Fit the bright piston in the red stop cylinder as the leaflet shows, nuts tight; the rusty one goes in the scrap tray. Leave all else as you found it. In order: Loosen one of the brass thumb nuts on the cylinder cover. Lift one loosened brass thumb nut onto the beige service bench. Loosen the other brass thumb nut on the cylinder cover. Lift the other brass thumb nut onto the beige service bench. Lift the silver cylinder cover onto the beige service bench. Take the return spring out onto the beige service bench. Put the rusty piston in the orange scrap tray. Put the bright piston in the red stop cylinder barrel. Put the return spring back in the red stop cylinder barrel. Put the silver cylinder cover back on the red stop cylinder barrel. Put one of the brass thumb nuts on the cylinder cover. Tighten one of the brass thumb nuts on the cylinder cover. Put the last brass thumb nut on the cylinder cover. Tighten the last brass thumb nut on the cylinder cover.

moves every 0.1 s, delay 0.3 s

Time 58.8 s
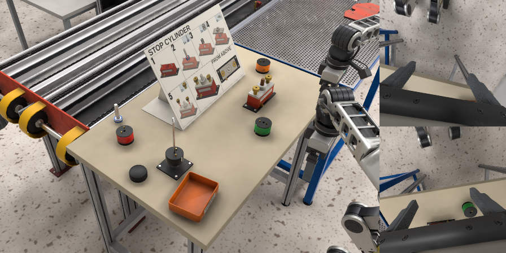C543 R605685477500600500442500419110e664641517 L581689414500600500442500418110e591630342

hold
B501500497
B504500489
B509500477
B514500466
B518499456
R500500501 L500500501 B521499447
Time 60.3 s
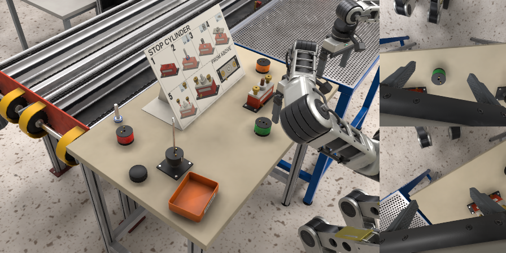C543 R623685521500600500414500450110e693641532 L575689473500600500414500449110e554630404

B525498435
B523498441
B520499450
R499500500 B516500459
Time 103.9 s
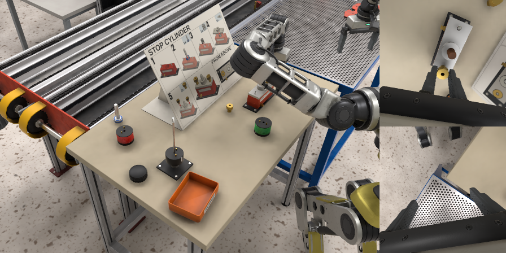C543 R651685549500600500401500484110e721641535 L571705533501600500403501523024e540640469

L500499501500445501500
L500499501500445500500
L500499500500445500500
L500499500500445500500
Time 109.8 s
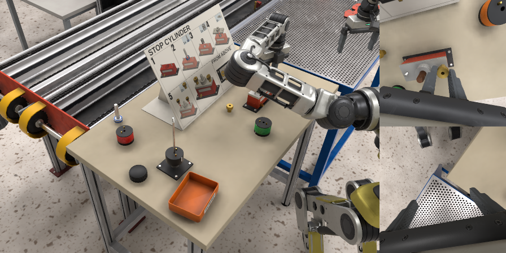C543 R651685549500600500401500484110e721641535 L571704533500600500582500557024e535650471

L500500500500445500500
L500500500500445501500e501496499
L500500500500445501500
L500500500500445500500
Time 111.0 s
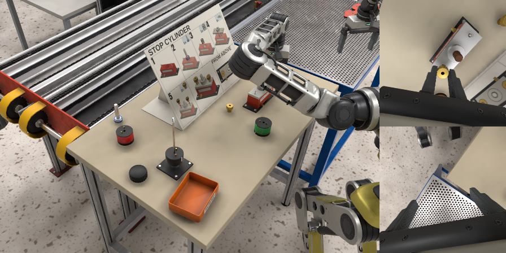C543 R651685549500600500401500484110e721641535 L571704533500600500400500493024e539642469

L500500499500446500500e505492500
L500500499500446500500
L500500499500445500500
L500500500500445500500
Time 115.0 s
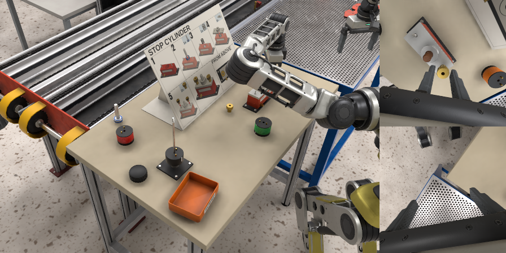C543 R651685549500600500401500484110e721641535 L571704533500600500520500598032e536649471

L500500500500542500500
L500501500500520500500
hold
hold
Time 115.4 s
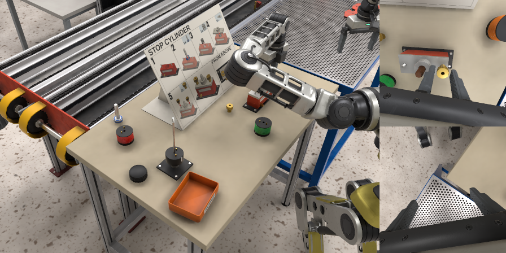C543 R651685549500600500401500484110e721641535 L571704533500600500588500548032e535651471

L500500500500500500468
hold
hold
hold
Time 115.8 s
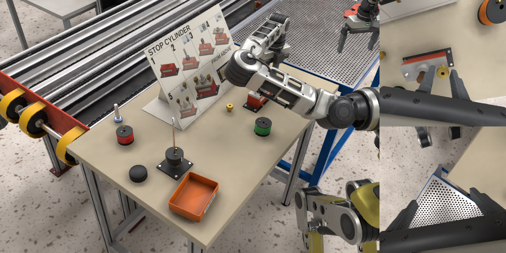C543 R651685549500600500401500484110e721641535 L571704533500600500590500544032e535651471

L500499500500487500500
L500499500500465500500e500499500
L500499500500450500500
L500499500500446500500
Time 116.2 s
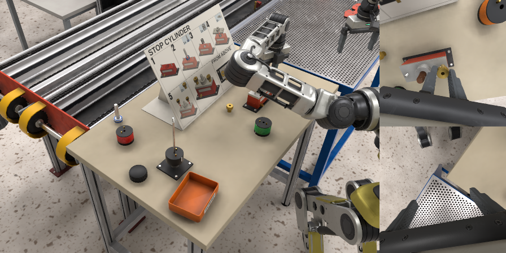C543 R651685549500600500401500484110e721641535 L571704533500600500586500551024e535650471

L500499500500445500500
L500499500500445500500e502496499
L500499500500445500500
L500499500500445500500
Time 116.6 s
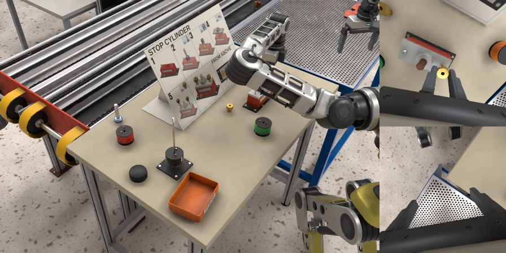C543 R651685549500600500401500484110e721641535 L571704533500600500524500597024e536648471

L500499500500445500500
L500499500500445500500e502495499
L500499499500445500500
L500499499500445501500
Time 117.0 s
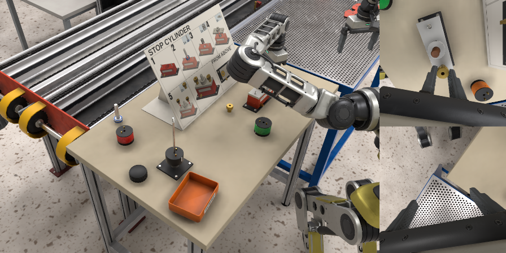C543 R651685549500600500401500484110e721641535 L571704533501600500444500583024e537646470

L500499499500445501500
L500499499500445500500e503494499
L500499499500445500500
L500499499500445500500
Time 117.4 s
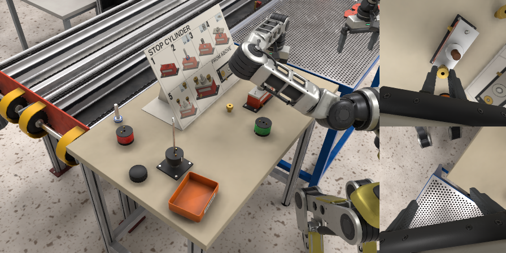C543 R651685549500600500401500484110e721641535 L571704533500600500401500514024e538643470

L500499499500445500500
L500499499500445500500e505491500
L500499499500445500500
L500499499500445500500
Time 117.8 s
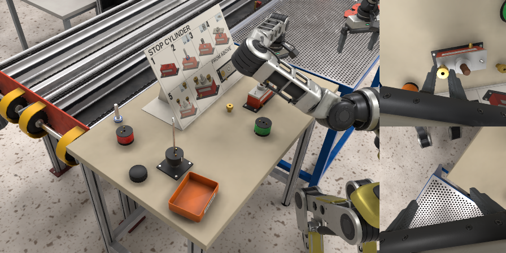C543 R651685549500600500401500484110e721641535 L571704533500600500423500436024e540639469

L500499499500445500500
L500499500500445500500
L500499500500445500500
L500499500500445500500e510488500
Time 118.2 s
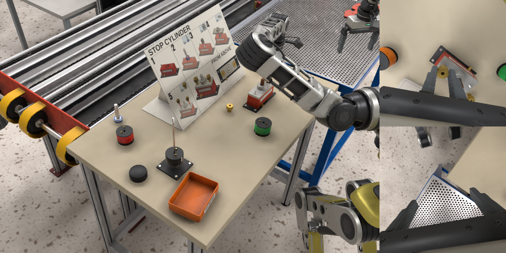C543 R651685549500600500401500484110e721641535 L571704533500600500497500400024e543634468

L500499500500458500500
L500499500500480500500
hold
hold
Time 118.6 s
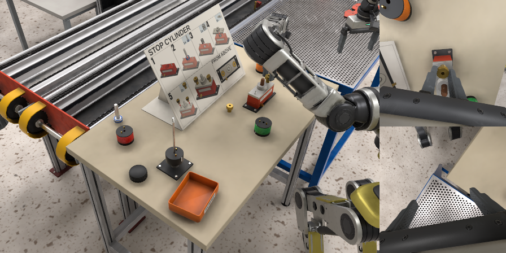C543 R651685549500600500401500484110e721641535 L571704533500600500566500425024e547629468

L500499500500500500510
L500499500500500500508
hold
hold
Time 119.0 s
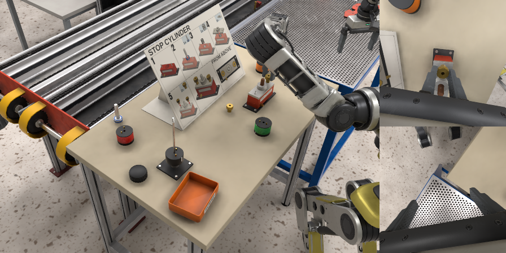C543 R651685549500600500401500484110e721641535 L571704533500600500570500428029e548629468

L500500500500504500500
L500500500500523500500
L500501500499544500500
L500501500500553500500
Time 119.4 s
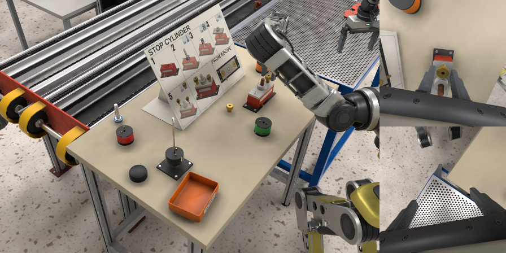C543 R651685549500600500401500484110e721641535 L571704533500600500568500427032e547629468

L500500500500555500500
L501500499500555500500
L501500500500555500500
L500500500500555500500
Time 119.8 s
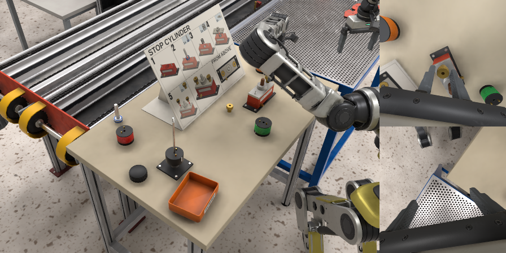C543 R651685549500600500401500484110e721641535 L571704533500600500501500400032e543634469

L500500500500555500500
L500500501500555500500
L500500500499555500500
L500500500500555500500e494512502
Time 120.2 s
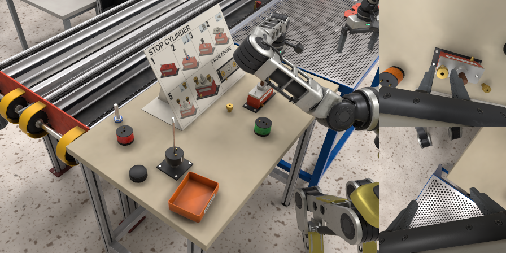C543 R651685549500600500401500484110e721641535 L571704533500600500419500441032e540639469

L500500500500555500500
L500500500500555500500
L500500500500554500500
L500500500500554500500
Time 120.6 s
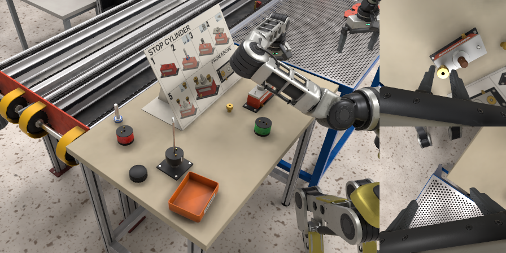C543 R651685549500600500401500484110e721641535 L571704533500600500402500521032e538643470

L500500500500555500500
L500500500500555500500e497508502
L500500500500555500500
L500500500500555500500
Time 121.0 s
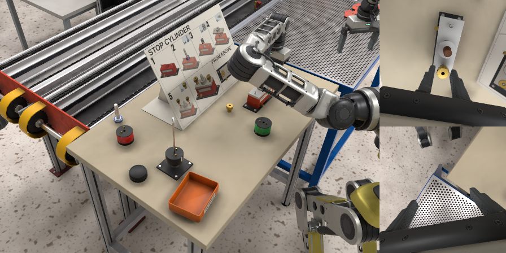C543 R651685549500600500401500484110e721641535 L571704533500600500449500586032e537646470

L500500500500555500500
L500500500500555500500e498507502
L500501500500555500500
L500500500500555500500
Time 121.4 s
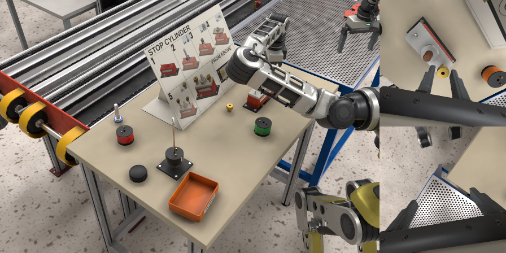C543 R651685549500600500401500484110e721641535 L571704533500600500520500598032e536648471

L500500500500555500500
L500500500500555500500
L500500500500551500500e498507502
L500500500500531500500
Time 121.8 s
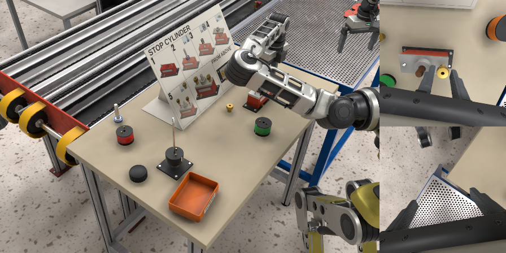C543 R651685549500600500401500484110e721641535 L571704533500600500586500550032e535651471

L500500500500511500500
hold
L500500500500500500468
hold
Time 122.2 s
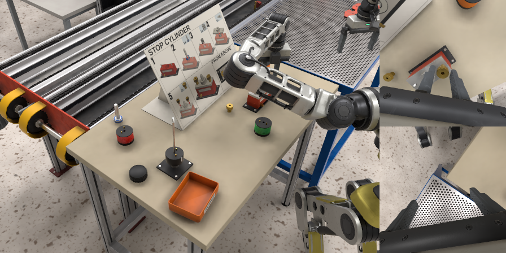C543 R651685549500600500401500484110e721641535 L571704533500600500600500503032e535652472

hold
hold
L501500500500496500500
L501500500500476500500
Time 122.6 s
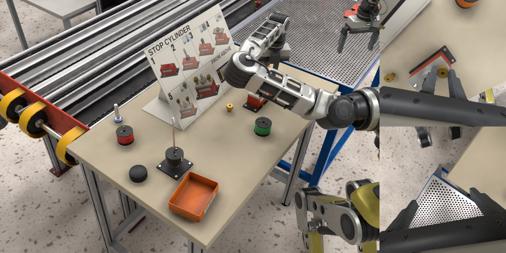C543 R651685549500600500401500484110e721641535 L571704533500600500600500503024e535652472

L501500500500456500500
L500500500500447500500
L500500500500445500500e501497499
L500500500500445500500
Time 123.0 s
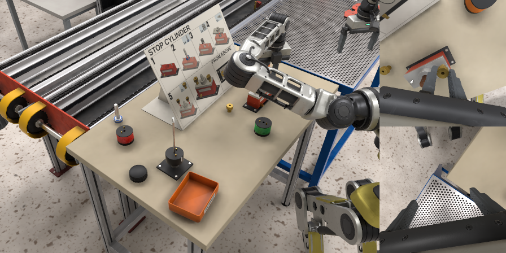C543 R651685549500600500401500484110e721641535 L571704533500600500589500546024e535651471

L500500500500445500500
L500500500500445501500
L500500500500445501500e501496500
L500500500500445500500
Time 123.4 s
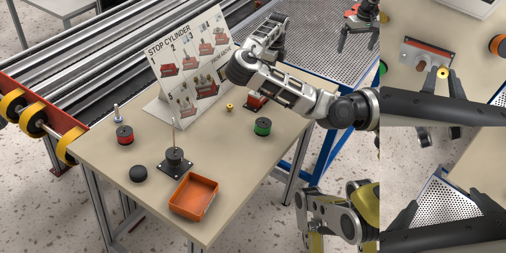C543 R651685549500600500401500484110e721641535 L571704533500600500525500597024e536649471

L500500500500445500500
L500500500500445500500
L500500500500445500500
L500500500500445500500e502496499
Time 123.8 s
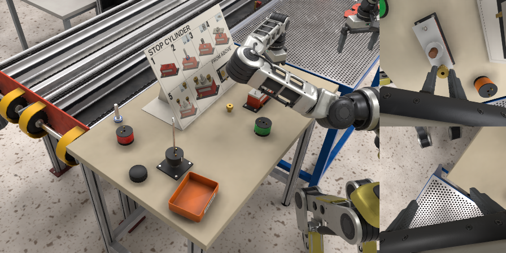C543 R651685549500600500401500484110e721641535 L571704533500600500454500589024e537647471

L500500500500445500500
L500500500500445500500
L500500500500445500500
L500500500500445501500
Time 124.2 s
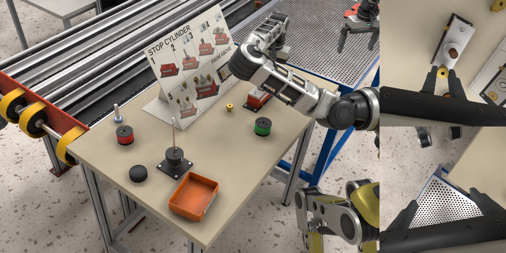C543 R651685549500600500401500484110e721641535 L571704533500600500401500514024e538644470

L500500500500445501500e504492499
L500500500500445500500
L500500500500445500500
L500500500500445500500
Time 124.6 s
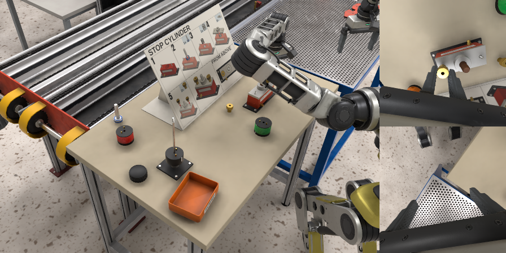C543 R651685549500600500401500484110e721641535 L571704533500600500417500444024e540640469

L500500500500445500500
L500500500500445500500
L500500500500445500500e508489499
L500500500500445500500
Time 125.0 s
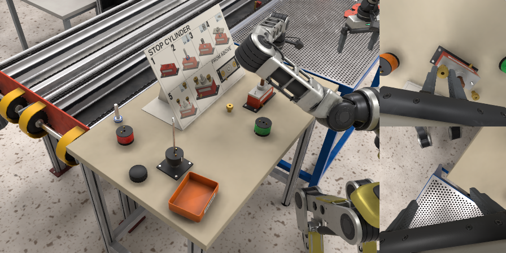C543 R651685549500600500401500484110e721641535 L571704533500600500486500401024e543635469

L500500500500449500500
L500500500500468500500
hold
hold
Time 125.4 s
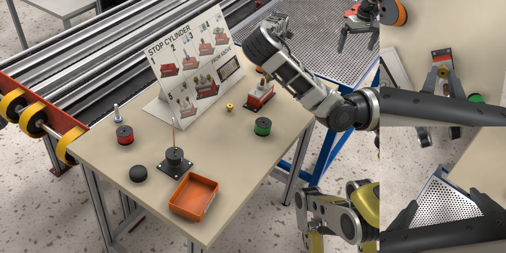C543 R651685549500600500401500484110e721641535 L571704533500600500562500422024e547630468

L500500500500500500500
hold
L500500500500500500510
L500500500500500500508
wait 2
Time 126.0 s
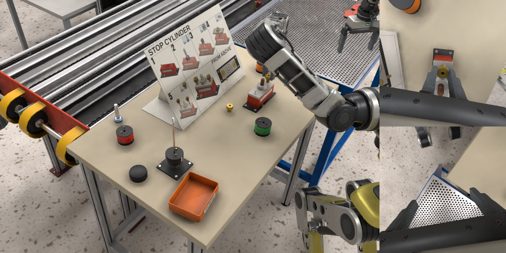C543 R651685549500600500401500484110e721641535 L571704533500600500570500428024e548629468

L500500500500504500500
L500500500500523500500
L500500500500544500500
L500500500500553500500
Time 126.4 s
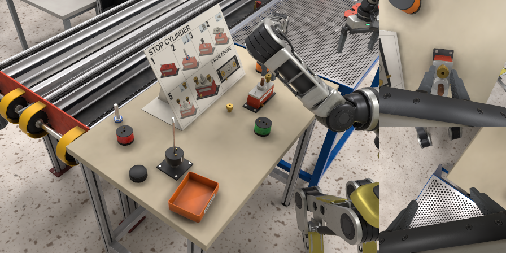C543 R651685549500600500401500484110e721641535 L571704533500600500568500427032e547629468

L500500500500555500500
L500501500499555500500
L500500500500555500500
L500500500500555500500
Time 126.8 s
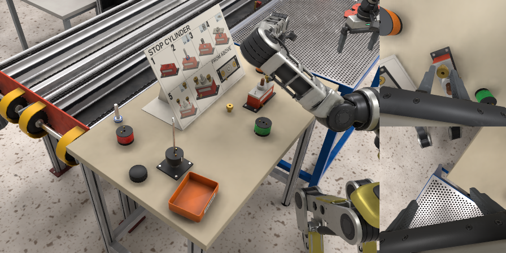C543 R651685549500600500401500484110e721641535 L571704533500600500501500400032e543634468

L501500500500555500500
L500500501500555500500e493512502
L500501500499555500500
L500501500500554500500
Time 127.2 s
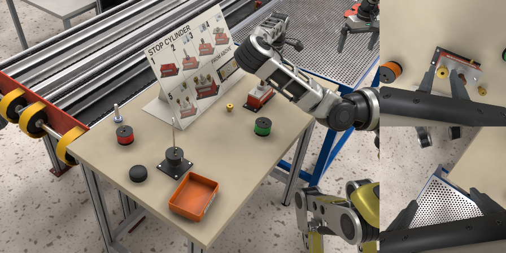C543 R651685549500600500401500484110e721641535 L571704533500600500433500425032e540639469

L500500500500554500500
L500500500500555500500
L500500500500555500500
L500500500500555500500e496510502
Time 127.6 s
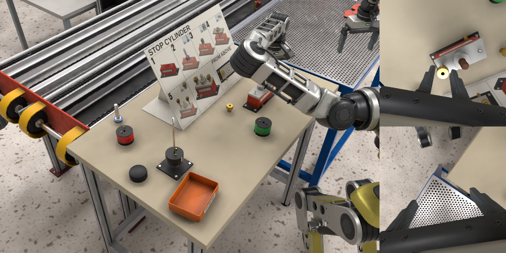C543 R651685549500600500401500484110e721641535 L571704533500600500400500509032e538643470

L500500500500555500500
L500500500499555500500
L501500500500555500500
L500500500500555500500
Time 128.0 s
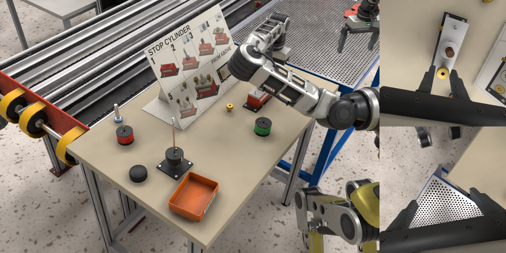C543 R651685549500600500401500484110e721641535 L571704533500600500433500574032e537647470

L500500500500555500500e497507501
L500500500500555500500
L500500500500555500500
L500500500500555500500
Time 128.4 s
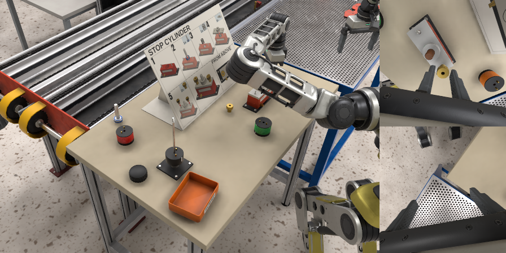C543 R651685549500600500401500484110e721641535 L571704533500600500510500600032e536649471

L500500500500555500500e498507501
L500500500500555500500
L500500500500551500500
L500500500500531500500
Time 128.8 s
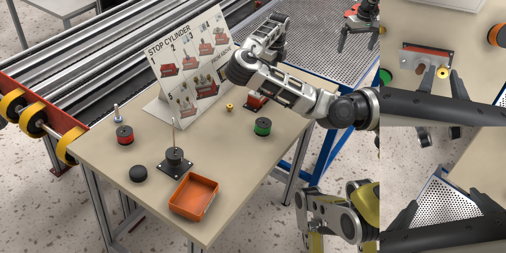C543 R651685549500600500401500484110e721641535 L571704533500600500581500559032e535651471

L500500500500511500500
hold
L500500500500500500468
hold
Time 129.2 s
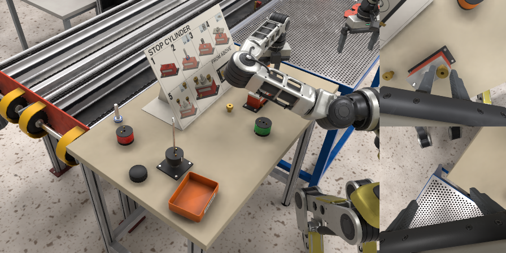C543 R651685549500600500401500484110e721641535 L571704533500600500600500504032e535652471

hold
hold
L501500500500496500500
L501500500500476500500
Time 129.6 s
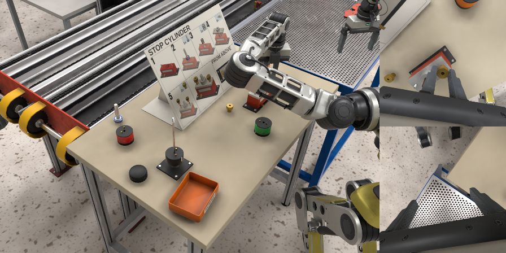C543 R651685549500600500401500484110e721641535 L571704533500600500600500503024e535652471

L501500500500456500500e500499500
L501500500500447500500
L500500500500444500500
L500500500500444500500
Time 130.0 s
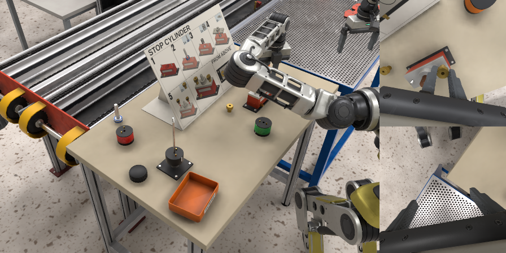C543 R651685549500600500401500484110e721641535 L571704533500600500593500537024e535652471

L500500500500445500500
L501500500500445500500e501497499
L501500500500445500500
L500500500500445500500
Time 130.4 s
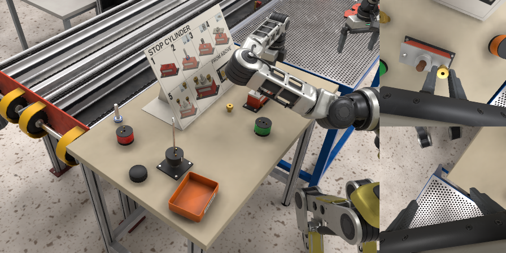C543 R651685549500600500401500484110e721641535 L571704533500600500524500597024e536649471

L500500500500445500500
L500500500500445500500
L500500500500445500500e502495499
L500500500500445500500
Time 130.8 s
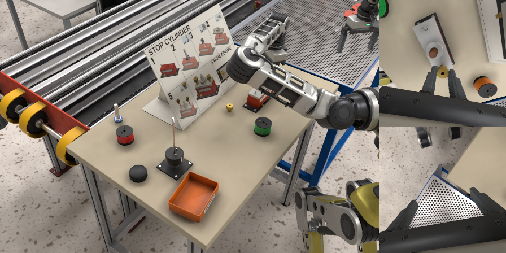C543 R651685549500600500401500484110e721641535 L571704533500600500453500588024e537647470

L500500500500445500500
L500500500500445501500e503494499
L500500500500445501500
L500499500500445500500
